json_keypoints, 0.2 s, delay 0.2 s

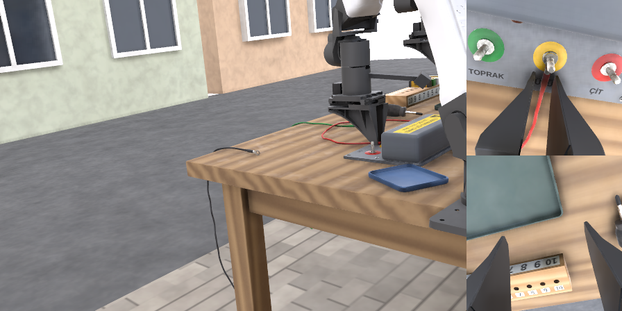R 397 -295 120, -2 -1 -100, 3 100 -1, 75. L 347 117 20, 0 1 -100, -5 100 1, 18. Camera -188 933 252, 75 -61 -24, -65 -75 -11
{"right": {"points": [399.4, -294.0, 240.3, 395.6, -342.7, 120.8, 398.1, -247.8, 119.8]}, "left": {"points": [347.2, 116.3, 140.1, 346.0, 136.6, 20.3, 348.1, 98.3, 19.9]}}

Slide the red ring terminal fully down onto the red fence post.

{"left": {"points": [347.2, 117.2, 138.0, 345.7, 134.5, 18.0, 347.7, 100.5, 17.9]}}
